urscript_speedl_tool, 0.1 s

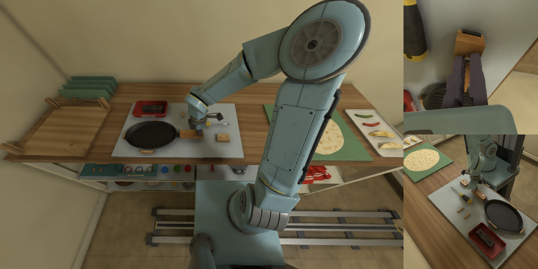R -13 518 361, -1 100 0, 42 0 -91, 8. Camera 590, 0 83 56, 100 0 0

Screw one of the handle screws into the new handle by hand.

speedl(in_tool([-0.006, -0.007, 0.000, 0.01, -0.01, 2.08]), a=5)
rq_move(255)
